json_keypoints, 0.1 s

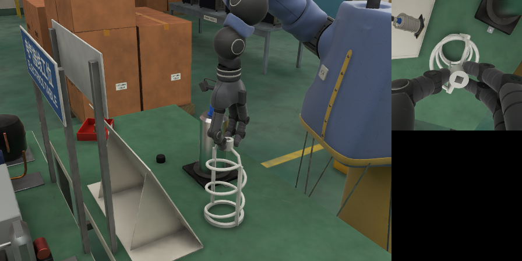R 562 233 250, -3 -3 -100, -75 -65 4, 17, tips 0 -20 175, 15 19 177, -15 21 177. Camera 807 1102 720, -16 -88 -44, -98 17 1
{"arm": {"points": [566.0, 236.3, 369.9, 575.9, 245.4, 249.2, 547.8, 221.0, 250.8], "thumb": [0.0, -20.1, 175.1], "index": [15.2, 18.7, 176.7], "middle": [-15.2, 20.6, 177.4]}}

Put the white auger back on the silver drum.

{"arm": {"points": [565.8, 235.6, 403.2, 570.0, 239.8, 282.9, 553.5, 225.4, 283.8], "thumb": [0.0, -3.4, 168.5], "index": [15.2, 6.5, 172.4], "middle": [-15.2, 5.3, 172.1]}}
